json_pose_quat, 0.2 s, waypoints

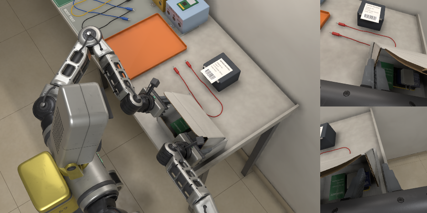R 461 -124 145, 77 2 -64, 1 -100 -1, 36. L 455 100 147, 77 2 -64, 4 -100 1, 2. Base. Camera 39 -503 1450, 25 40 -88, 85 -53 0
{"right": {"position": [0.461, -0.124, 0.145], "rotation": [0.008, -0.907, -0.001, -0.422], "gripper": 0.036}, "left": {"position": [0.455, 0.100, 0.147], "rotation": [0.005, -0.906, -0.019, -0.422], "gripper": 0.002}, "base": [0.000, 0.000, 0.000]}

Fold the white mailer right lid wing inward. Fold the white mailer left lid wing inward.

{"right": {"position": [0.456, -0.126, 0.150], "rotation": [0.044, -0.903, -0.078, -0.420]}, "left": {"position": [0.455, 0.099, 0.146], "rotation": [0.004, -0.908, -0.020, -0.420], "gripper": 0.000}}
